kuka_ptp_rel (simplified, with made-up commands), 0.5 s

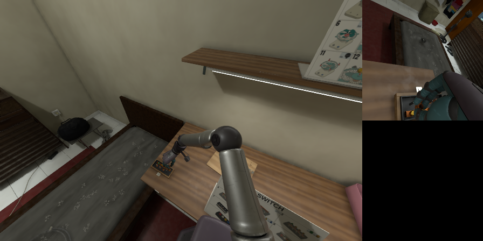R joints -38 67 20 75 24 49 -116, 303 469 94, -1 -1 -100, -83 55 0, 3, tips 15 37 124, 25 55 126, 7 55 126, -10 42 60, -21 40 54. Torso joints 804. Base. Camera 12 200 894, 62 38 -69, 52 -85 0

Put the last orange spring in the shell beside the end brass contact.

PTP_REL {A1 -1.55, A2 3.56, A3 0.32, A4 -2.06, A5 -0.42, A6 -2.21, A7 0.14}
GRIP(0.0)
